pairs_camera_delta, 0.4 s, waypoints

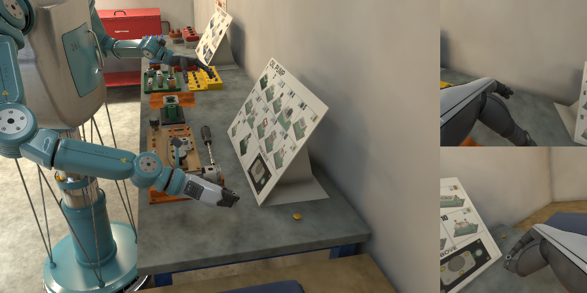R 29 120 868, 64 21 74, 65 37 -66, 1, tips 15 35 124, 16 59 125, 7 44 65. L -84 -272 1380, 51 81 -28, -79 32 -53, 96, tips 15 12 123, 21 -106 124, 4 -106 125. Base. Camera 588, -1 -86 -50

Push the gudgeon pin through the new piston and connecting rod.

R: position x=-2 y=-45 z=-22 rotation rx=+0.0 ry=-0.1 rz=+0.0 grip=-1 thumb thumb_x=+0 thumb_y=+9 thumb_z=-3 index index_x=+1 index_y=-8 index_z=-3 middle middle_x=+0 middle_y=+1 middle_z=-2 | L: position x=+0 y=+0 z=+0 thumb thumb_x=+0 thumb_y=+0 thumb_z=+0 | base forward=+0 left=+0 turn_left=+0.0
